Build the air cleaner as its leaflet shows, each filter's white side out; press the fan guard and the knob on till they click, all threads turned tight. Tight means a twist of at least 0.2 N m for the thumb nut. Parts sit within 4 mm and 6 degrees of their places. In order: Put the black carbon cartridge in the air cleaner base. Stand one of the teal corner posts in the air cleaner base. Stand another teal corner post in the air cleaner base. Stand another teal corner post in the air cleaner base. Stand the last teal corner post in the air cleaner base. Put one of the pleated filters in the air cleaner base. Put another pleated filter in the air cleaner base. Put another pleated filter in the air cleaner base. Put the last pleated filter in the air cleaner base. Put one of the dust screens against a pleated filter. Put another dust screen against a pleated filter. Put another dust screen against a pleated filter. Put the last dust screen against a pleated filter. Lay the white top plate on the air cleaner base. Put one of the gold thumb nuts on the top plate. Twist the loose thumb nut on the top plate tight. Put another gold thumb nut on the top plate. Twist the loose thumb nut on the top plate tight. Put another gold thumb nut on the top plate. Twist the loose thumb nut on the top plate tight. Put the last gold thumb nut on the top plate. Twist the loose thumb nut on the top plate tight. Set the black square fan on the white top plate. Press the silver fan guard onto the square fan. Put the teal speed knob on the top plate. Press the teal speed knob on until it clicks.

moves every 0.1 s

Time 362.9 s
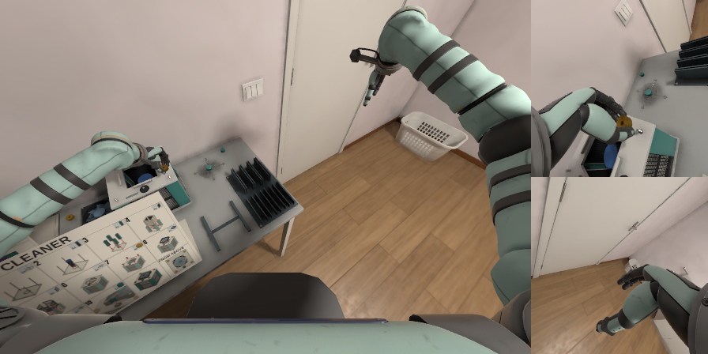C552 R580573388499600496554503584068t512498604i518580605m503580605e601547304 L413618353500600501503501400017t514477605i517447604m503447605e375576265 E500552

L501506496t499489497i500505499m501507497
L501504498
L500502498
hold
hold
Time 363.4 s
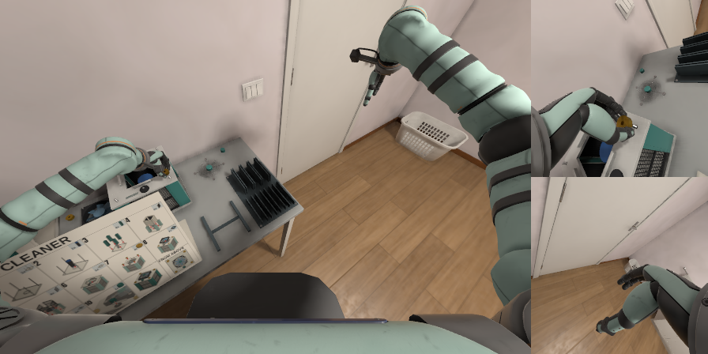C552 R580573388499600496554503584068t512498604i518580605m503580605e601547304 L413622352500600500507500400018t513477605i518447605m504447605e376578264 E500552

hold
Lt501488497
hold
Lt500488497
Lt499488497
Lt498488497m500506498
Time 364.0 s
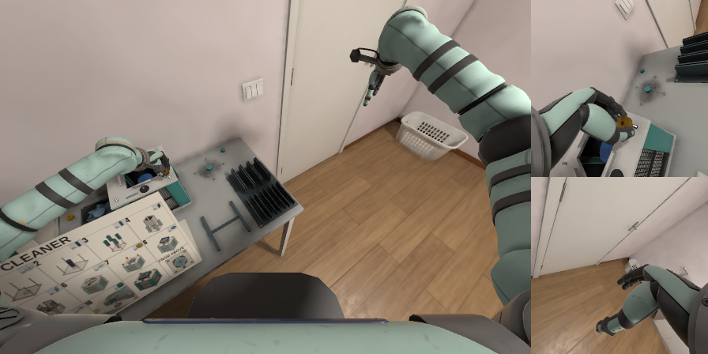C552 R580573388499600496554503584068t512498604i518580605m503580605e601547304 L413622352500600500507500400018t514477605i518447605m504447605e376578265 E500552

hold
hold
hold
hold
L501500500
